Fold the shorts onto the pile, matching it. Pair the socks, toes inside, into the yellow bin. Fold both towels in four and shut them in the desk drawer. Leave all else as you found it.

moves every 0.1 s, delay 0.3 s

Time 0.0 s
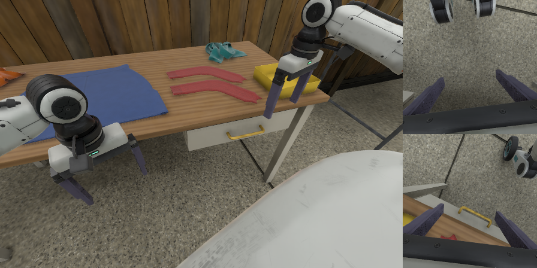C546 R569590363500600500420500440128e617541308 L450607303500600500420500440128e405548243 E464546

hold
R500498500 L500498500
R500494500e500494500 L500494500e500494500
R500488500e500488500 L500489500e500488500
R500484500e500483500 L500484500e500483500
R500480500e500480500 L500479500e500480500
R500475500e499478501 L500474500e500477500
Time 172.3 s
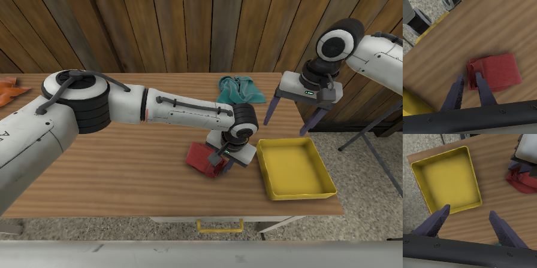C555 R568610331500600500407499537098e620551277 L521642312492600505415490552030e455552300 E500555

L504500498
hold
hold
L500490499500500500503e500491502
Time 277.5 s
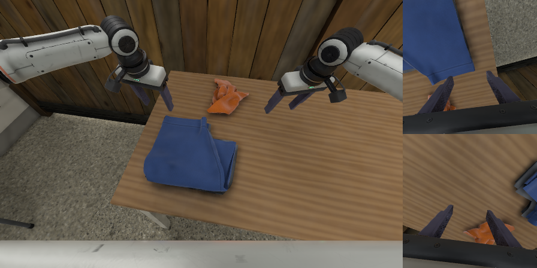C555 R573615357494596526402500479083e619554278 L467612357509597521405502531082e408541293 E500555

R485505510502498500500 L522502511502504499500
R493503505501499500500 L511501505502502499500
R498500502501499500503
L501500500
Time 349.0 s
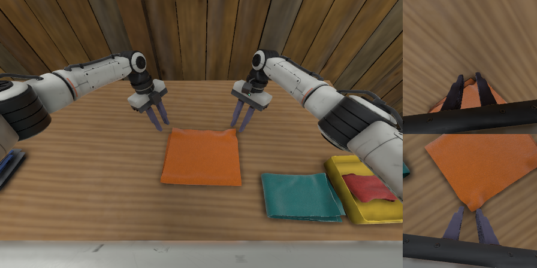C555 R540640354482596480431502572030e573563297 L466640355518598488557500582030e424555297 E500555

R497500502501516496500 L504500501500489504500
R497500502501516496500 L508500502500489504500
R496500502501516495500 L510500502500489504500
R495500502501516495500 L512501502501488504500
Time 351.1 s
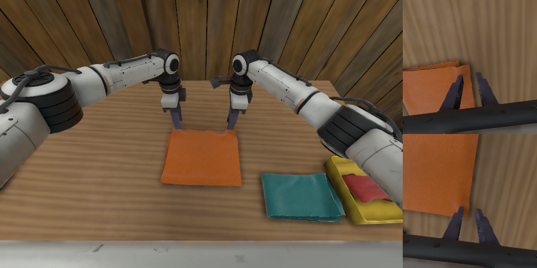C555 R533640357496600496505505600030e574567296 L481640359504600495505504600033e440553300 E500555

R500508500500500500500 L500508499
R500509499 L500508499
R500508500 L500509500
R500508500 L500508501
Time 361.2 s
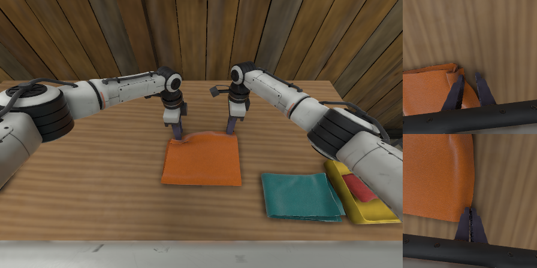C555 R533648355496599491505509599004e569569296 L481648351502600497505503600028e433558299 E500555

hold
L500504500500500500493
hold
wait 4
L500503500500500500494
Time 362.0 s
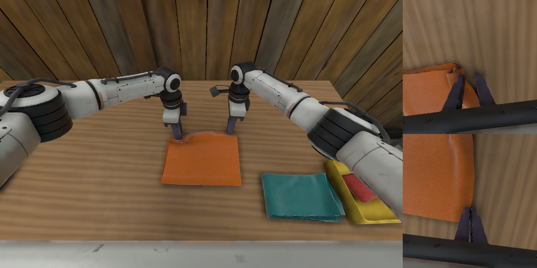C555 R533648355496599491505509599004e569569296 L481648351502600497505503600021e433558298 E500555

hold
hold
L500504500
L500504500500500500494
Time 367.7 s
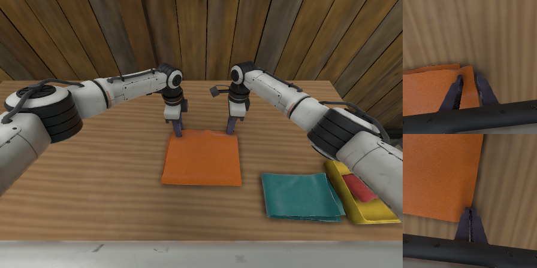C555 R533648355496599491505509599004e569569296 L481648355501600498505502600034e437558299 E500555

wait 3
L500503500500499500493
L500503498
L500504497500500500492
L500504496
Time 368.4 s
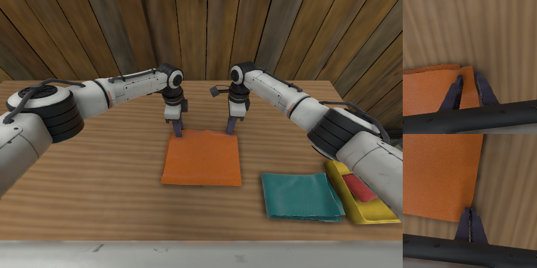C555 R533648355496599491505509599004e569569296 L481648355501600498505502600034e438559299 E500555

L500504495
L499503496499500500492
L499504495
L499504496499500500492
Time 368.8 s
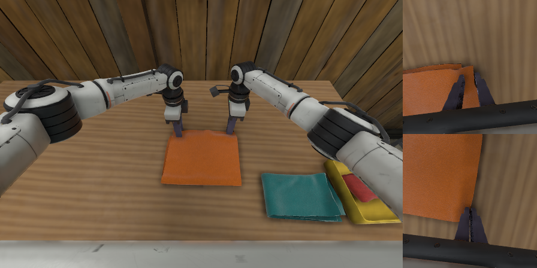C555 R533648355496599491505509599004e569569296 L481648354501600498505502600026e437559299 E500555

L500504496
L500504498499500500496
hold
L499504500500500500497
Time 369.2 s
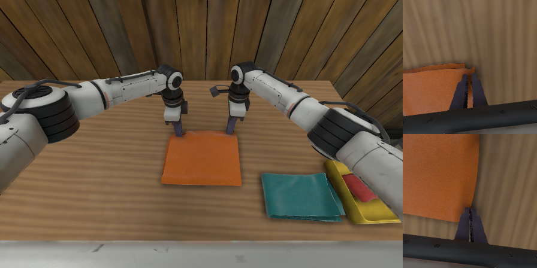C555 R533648355496599491505509599004e569569296 L481648352501600496505503600010e436559299 E500555

hold
hold
hold
hold
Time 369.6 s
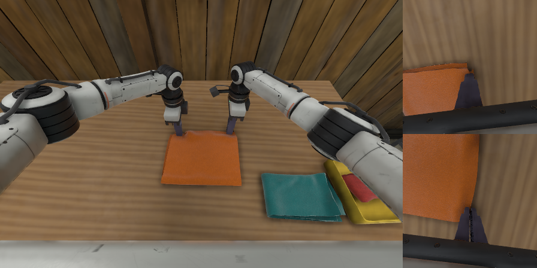C555 R533648355496599491505509599004e569569296 L481648352501600496505504600000e436559299 E500555

L499503500
hold
L499504500
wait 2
L499495500
L499487501499500500536
L500487507
L500492512498499500500
L500500508
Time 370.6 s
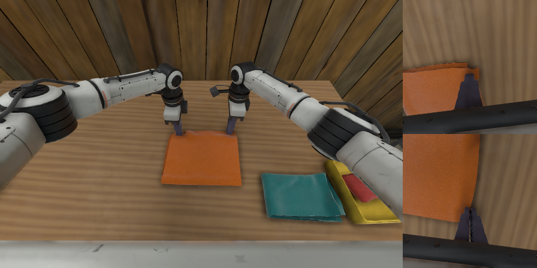C555 R533648355496599491505510599004e569569295 L481646351501600496505504600000e435558298 E500555

L500504502
L500504500
hold
hold
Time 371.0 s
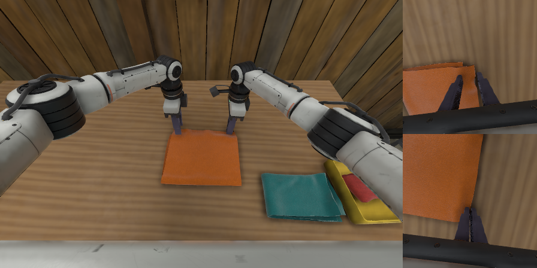C555 R533648355496599491505510599004e569569295 L481644355502600493504507600036e439557299 E500555

hold
L501504501500501500504
L501508502
L501510502
L500509501
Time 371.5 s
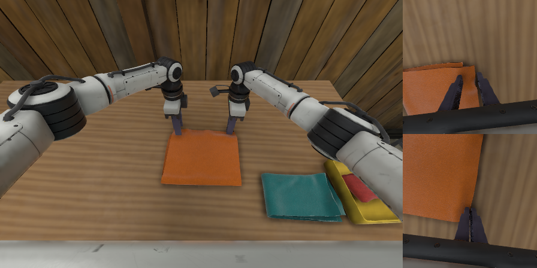C555 R533648355496599491505510599004e569569295 L481644355501600494504506600036e439557299 E500555

hold
L500502500
hold
hold
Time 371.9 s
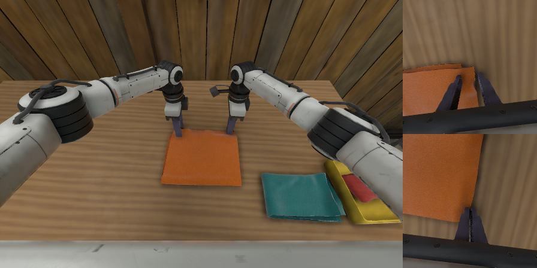C555 R533648355496599491505510599004e569569295 L481648355501600494505506600040e442559299 E500555

L500503500
L500504501500500499500
L500504501
hold
L500504500
hold
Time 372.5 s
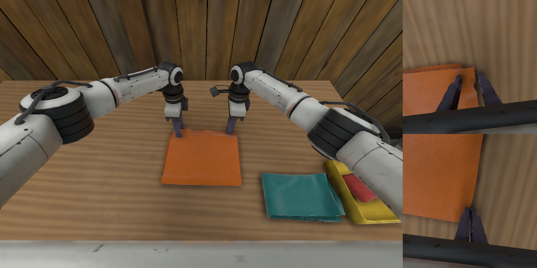C555 R533648355496599491505509599004e569569296 L481648355502600494505506600040e442559299 E500555

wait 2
L500504500500500500494
L500504498
L500504497499500500492
L499504496499499500492
L499504496499499500492
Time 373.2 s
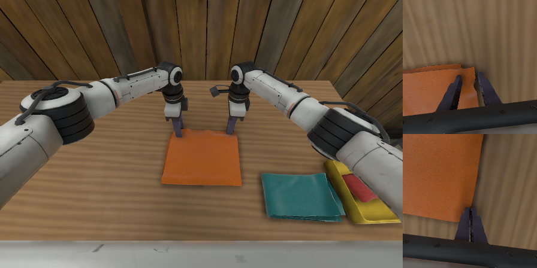C555 R533648355496599491505509599004e569569296 L481648355502600493505507600040e443560299 E500555

L499504496498500500492
L500504496497500500492
L500504496497500500500
L499504496497500500493
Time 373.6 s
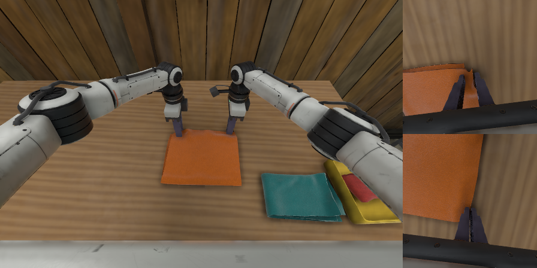C555 R533648355496599491505509599004e569569296 L481648354502600492504508600024e442560299 E500555

L499504496496500501500
L500505497497500501496
L500504498
L500504498499500500497
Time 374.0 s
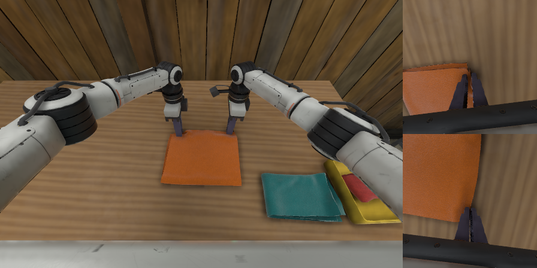C555 R533648355496599491505509599004e569569296 L481648352502599488504512599011e444560299 E500555

hold
hold
hold
L500505499
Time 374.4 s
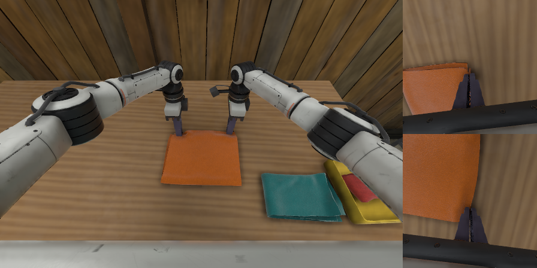C555 R533648355496599491505509599004e569569296 L481648352502599485504515599003e447560299 E500555

hold
L500504499
hold
hold
hold
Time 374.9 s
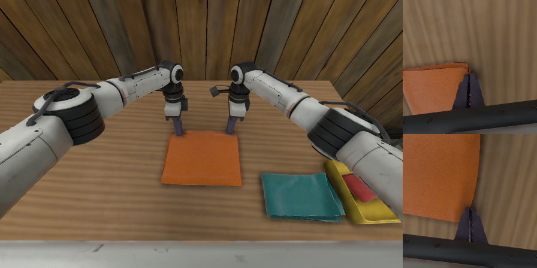C555 R533648355496599491505509599004e569569296 L481648352502599485504515599003e447560299 E500555

hold
Re503494502
Re505489505
R500504499499500501500e504488505
Re503488504
Re502488504
Re501489504
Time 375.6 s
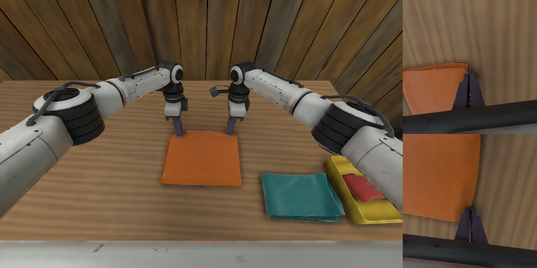C555 R533648355496600491505509599004e570566297 L481648352502599485504515599003e447560299 E500555

Re499489504
Re499488503
Re498488503
R500502498e500489503 L500503499
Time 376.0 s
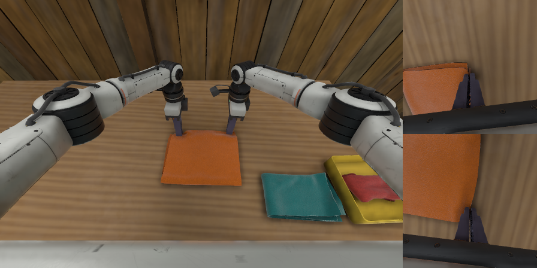C555 R533648355496599490505510599004e571560299 L481648352502599485504515599003e447560299 E500555

R500495496499500500500e505489502 L500496497501501499500
R500486494498500500500e510487501 L499487495502501498500
R500476490e517482501 L499475493502500498500
R500467487e522475501 L499467489502500498500
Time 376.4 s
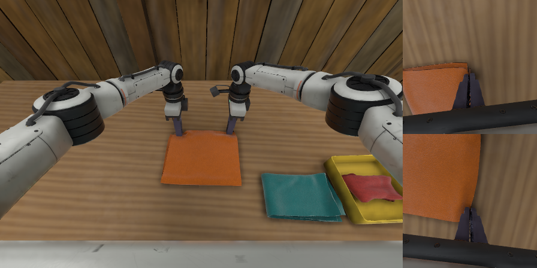C555 R533648355496599490505510599004e571554301 L481648352502599485504515599003e447560299 E500555

R500465484500500500500 L499465486503500499500
R500466482501500500500 L499467484
R499467480502500500500 L499468482501500500500
R499469479 L499469481502500500500
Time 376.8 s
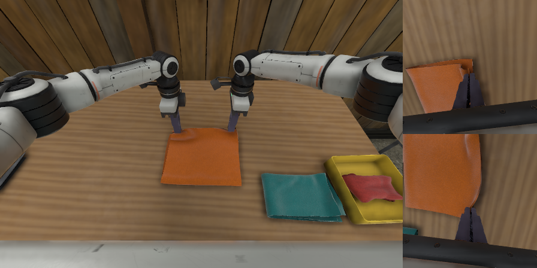C555 R533636350496599490505511599003e578546301 L481636348504599490505510599003e432555299 E500555

R499471477501500500500 L498471478502500500500
R498472475502500500500 L498472477502500500500
R498474473503500500500 L498474476503500500500e480486494
R498476472504500500500e518479490 L498476475504500500500e481485494
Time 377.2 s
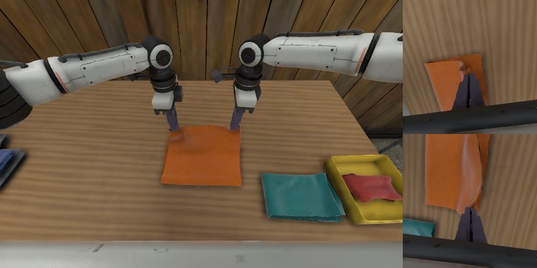C555 R533622341496600493505507600003e589535299 L481622340504600494505505600003e420549297 E500555

R498478471505500500500e515480490 L498478473504500500500
R498479470504500500500e516483489 L498480472504500500500
R498483469504500500500e513486490 L497483470504500500500
R497488469504500500500e510484491 L497487470504500500500
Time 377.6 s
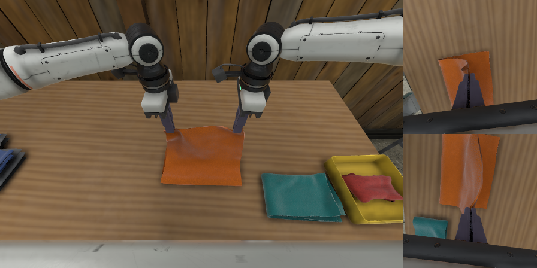C555 R532612330496600499505502600003e598526295 L480612330504600500505500600003e411543294 E500555

R497494475503500500500e501476493 L498494476
R495498481501498500500e486456493 L499499483501500500500
R495501484e467432488 L498501487501500500500
R500499487501501500500e461432482 L498500487501500500500
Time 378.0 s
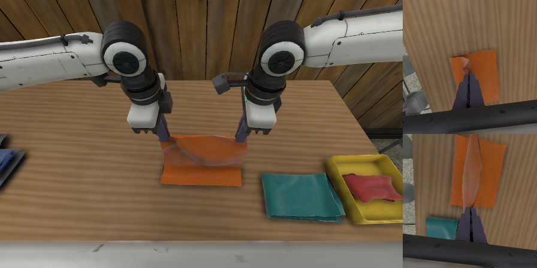C555 R531604315495600507505493600003e604519290 L479604315504600508505492600003e404539291 E500555

R502498488502502500500e468450481 L498500485501500500500
R499500479502500500500e456451476 L499500478502500500500
R497501470502500500500e439447467 L498501470502500500500
R498501476e453466475 L496503475
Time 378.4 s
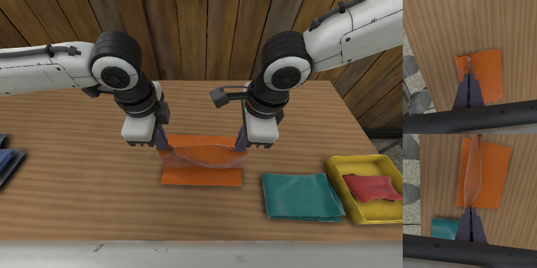C555 R530603308496600509504491600003e592494285 L478604309504599509505490599003e402539289 E500555

R498504490 L497507488
R500510510498500501500 L500510508498500501500
R500513527496500501500e520527526 L501511525496500501500
R500513534496500500500e524534529 L501512532495500500500
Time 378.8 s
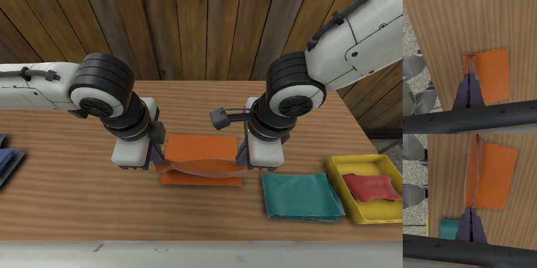C555 R530604299496599511505489599003e572475274 L477605299505599512505488599003e400539288 E500555

R501513535496500500500e515531525 L501513533496500499500
R500515534496500500500e508530522 L501515532496500499500
R500517533496500500500 L501517531496500500500
R501520531495499500500e506537521 L501519529496500500500
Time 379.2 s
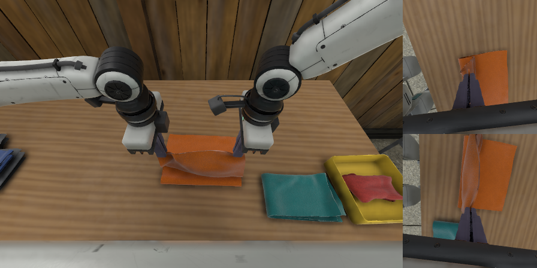C555 R529609309495600505505495600003e577484282 L477610309504600505505494600003e400541288 E500555

R501521530495499500500e509543521 L501521528496500500500
R500523529496500500500e508548519 L501523527495500500500
R500525528496500500500e502548516 L501524526495500500500
R501526526495500500500e498549513 L501526525495500500500
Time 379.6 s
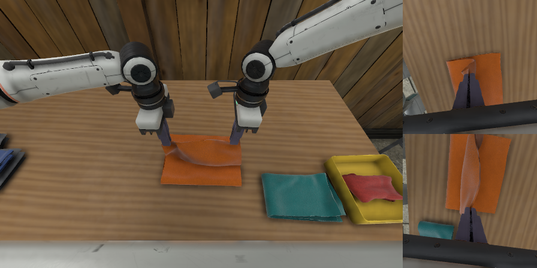C555 R529617324495600497504504600003e580500292 L477618323504600498505502600003e406545291 E500555

R501527525495500500500e491547511 L501527524495500500500
R501529523495500500500e483543509 L501529522495500500500
R500530521495500500500 L501530520495501500500
R500526516496500500500e479537503 L500525516496500500500
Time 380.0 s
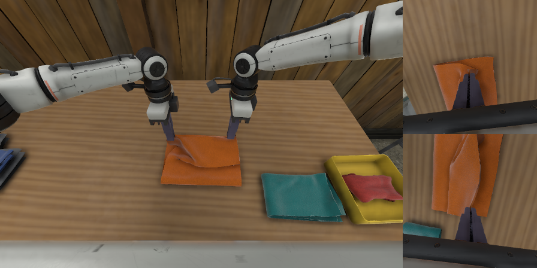C555 R530629336496599488504512599003e582522300 L478629334504599488505511599003e415550295 E500555

R500520512497500500500e483528499 L500519511498500500500
R500511507e488515500 L500510505
Re496504500 L500503502500500500500
L500500501
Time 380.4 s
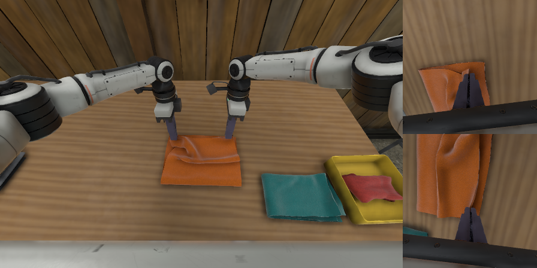C555 R530641344495598480504521598003e573540302 L478641342504598480505520598003e429556298 E500555

hold
hold
hold
hold
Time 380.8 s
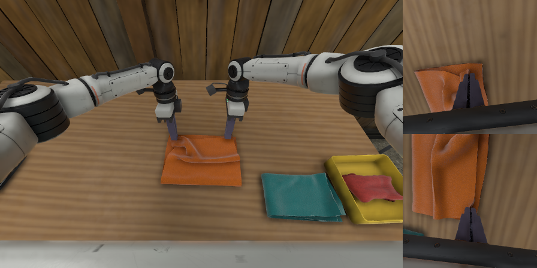C555 R530642345496598480504521598003e570544302 L478642343505598480506520598003e431558298 E500555

L500499500
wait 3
R500492499501500500500 L500492499501500500500
R500483498502500500500 L500483498502500500500
R500474496503500500500 L500474495503500500500
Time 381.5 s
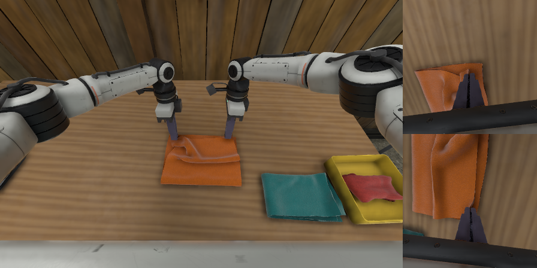C555 R530642345496598480504521598003e570544302 L478642343505598480505520598003e431558298 E500555

R499468493503500500500 L501469492503500500500
R500465490503501499500 L500466491503500500500e481481499
R500465488503501499500 L500466489503500501500
R500467486503500500500 L500467486503500501500
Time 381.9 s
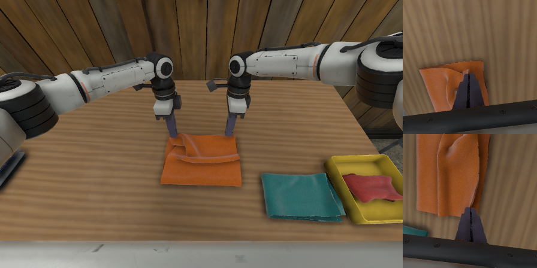C555 R530636344496598483504517598003e575537302 L478635342504599483505516598003e426554298 E500555

R500469483503500500500e515472492 L500469484503500500500
R499470480503500500500e514471490 L499470482503500500500
R499472478503500500500e514473489 L499472479503499500500
R500474476502500500500e514476488 L500474477502500500500
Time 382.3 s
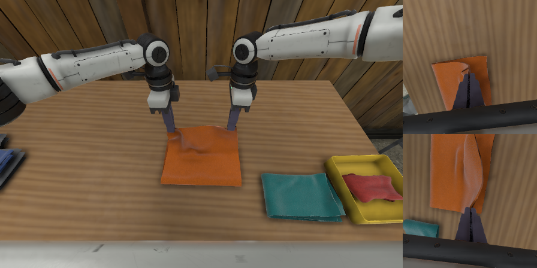C555 R530622340496599489505512599003e583524300 L478622338504599489505511599003e418547297 E500555

R501475474502500500500 L500475476502500500500
R500477473503500500500 L500477475502500500500
R499479472503500500500 L499479473502500500500
R499480470 L499481472502500500500
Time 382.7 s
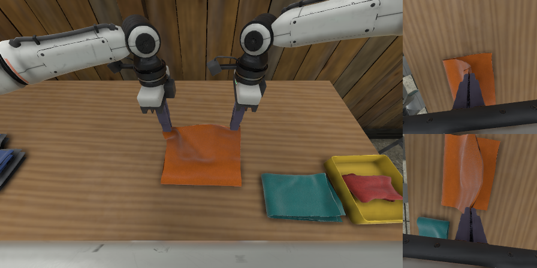C555 R529608329496600495505505600003e590512295 L478608328504600495505505600003e410541294 E500555

R499481469501500500500 L499481472502500500500
R499484468501500500500e506482487 L499484470501500500500e492489495
R499487467501500500500 L499487469e492490495
R498491466501500500500e501483488 L499492467501500500500
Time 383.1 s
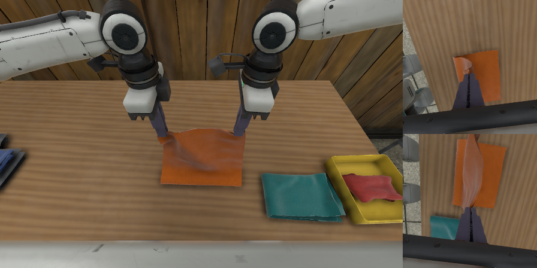C555 R529598317496600499505501600003e596503288 L478598316504600500505500600003e405537291 E500555

R497496464e488468482 L499497466
R497502463e472453474 L498502465
R498506466e465454473 L497506466
R499507474e469468479 L498507472
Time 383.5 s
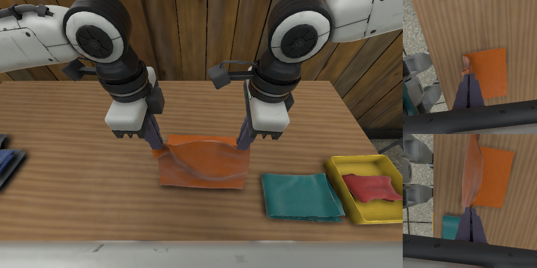C555 R529592302496600502505498600003e598495282 L477593302504600502504498600003e401533289 E500555

R500507482e477481486 L499507481
R500504491 L500504491
R500501497
L500500500
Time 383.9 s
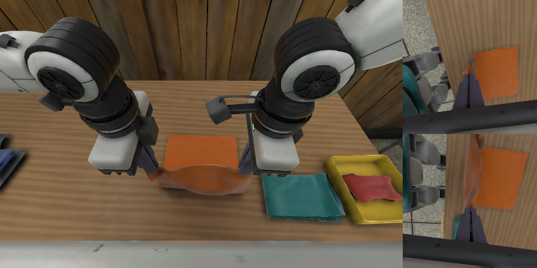C555 R528594288496600502505498600003e585477272 L477594288504600503504497600003e399534288 E500555

hold
L500500500
hold
hold
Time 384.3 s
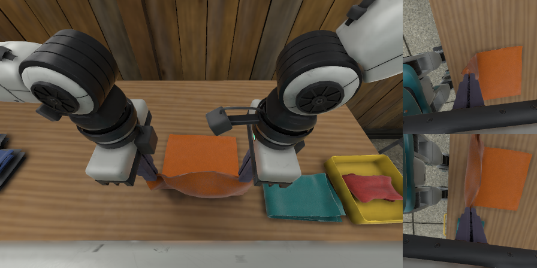C555 R528595285496600501505499600003e582475270 L476595285504600502504498600003e399534288 E500555

hold
hold
hold
hold
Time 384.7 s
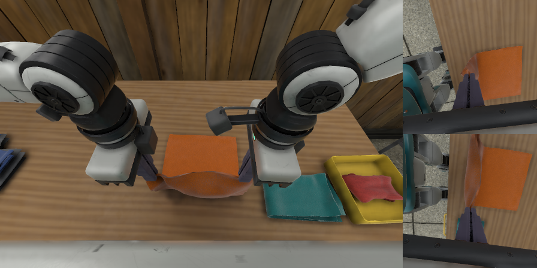C555 R528595285496600501505499600003e582475270 L476595285504600502504498600003e399534288 E500555

hold
hold
hold
hold
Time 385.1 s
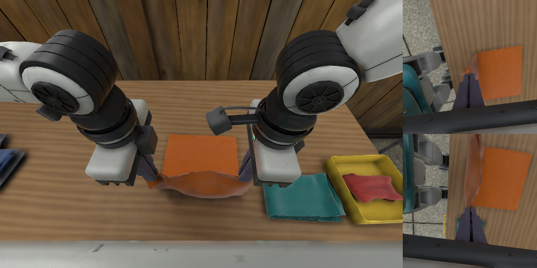C555 R528595285496600501505499600003e582475270 L476595285504600502505498600003e399534288 E500555

hold
hold
hold
hold
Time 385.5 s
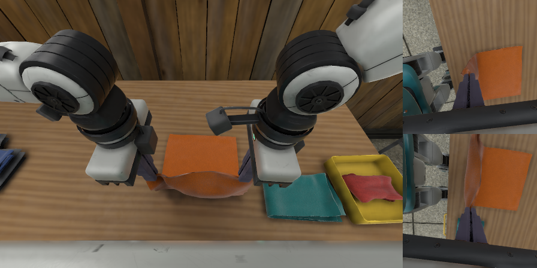C555 R528595285496600501505499600003e582475270 L476595285504600502505498600003e399534288 E500555

hold
R501501507 L500502506
R502503514 L500503513
R503506521501500499500 L500505520
R504508527 L499507525
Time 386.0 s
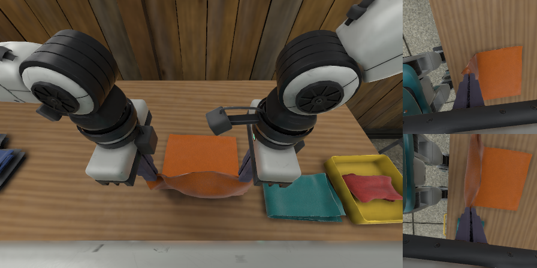C555 R528595285496600501505499600003e582475270 L476595285504600502505498600003e399534288 E500555

R503509528 L499509527
R502509528500500500500 L500510527
R502510528499500500500 L500510527500500500500
R501510528499500500500 L500510526499500500500
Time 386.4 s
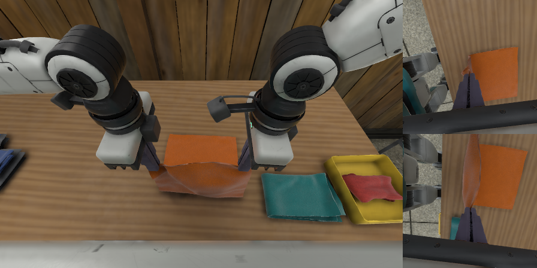C555 R529597294497600502505498600003e583478274 L476597293504600501505498600003e399536288 E500555

R501511528499500500500e497515514 L501511526499500500500
R500512527499500500500 L501512526499500500500
R500513527499500500500 L501513525499500500500e506503504
R500514526499500500500 L501514525499500499500
